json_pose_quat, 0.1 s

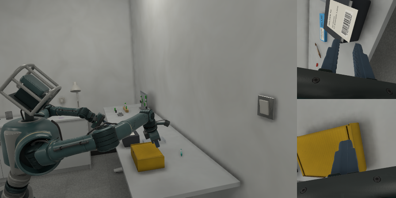R 608 -216 149, 39 25 -89, -23 -91 -36, 0. L 509 281 131, 77 -18 -61, -60 14 -79, 24. Base. Camera 45 -1222 615, 45 87 -18, 88 -47 -5
{"right": {"position": [0.608, -0.216, 0.149], "rotation": [0.159, -0.960, 0.147, -0.180], "gripper": 0.000}, "left": {"position": [0.509, 0.281, 0.131], "rotation": [0.274, -0.557, 0.704, -0.344], "gripper": 0.024}, "base": [0.000, 0.000, 0.000]}

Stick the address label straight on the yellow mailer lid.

{"right": {"position": [0.608, -0.217, 0.149], "gripper": 0.001}, "left": {"position": [0.513, 0.275, 0.120]}}
